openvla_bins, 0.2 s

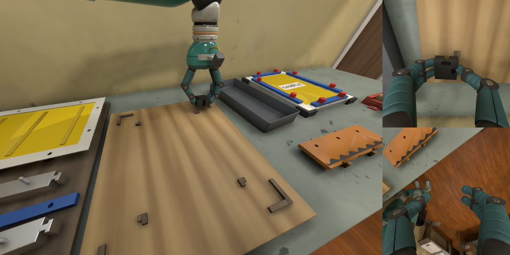R 468 3 69, 0 75 66, 98 13 -14, 59, tips 0 -39 146, 12 38 147, -12 38 147. L 31 -91 395, 0 80 60, -95 18 -25, 37, tips 0 27 145, 12 -28 146, -12 -28 146. Base. Head 12 41. Camera 248, 0 -75 -66

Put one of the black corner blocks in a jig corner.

128 128 128 128 128 128 122 128 128 128 128 128 128 128 128 128 127 131 129 128 129 127 46 128 128 128 128 128 128 128 128 128 128 128 128 128 128
